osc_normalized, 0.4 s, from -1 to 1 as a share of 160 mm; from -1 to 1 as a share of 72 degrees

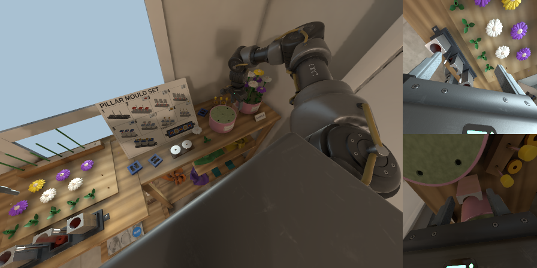R 521 -572 88, -2 -17 -98, 99 -11 0, 66. L 481 440 202, 0 0 -100, 68 -74 0, 110. Base. Head -34 54. Camera 111 -40 649, 49 -33 -81, -56 -83 0

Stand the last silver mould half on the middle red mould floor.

[-0.001, 0.000, -0.078, 0.000, 0.000, 0.000, 0.35, 0.000, 0.000, 0.000, 0.000, 0.000, 0.000, -1.00, 0.000, 0.000, 0.000, 0.000, 0.000]
